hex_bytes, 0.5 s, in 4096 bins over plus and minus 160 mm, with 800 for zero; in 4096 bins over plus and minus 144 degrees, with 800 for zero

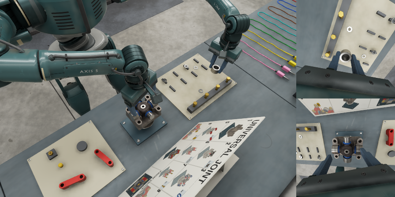R -11 560 357, 10 99 6, -63 11 -77, 88. L 298 628 579, -6 100 -5, -74 -2 67, 34. Base. Camera 716, 1 83 55, 100 -1 0

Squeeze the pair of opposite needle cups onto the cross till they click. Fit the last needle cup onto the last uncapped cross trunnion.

7BA7006188DC89E5EB99DD5B9F96177A88B8675BEE800800800
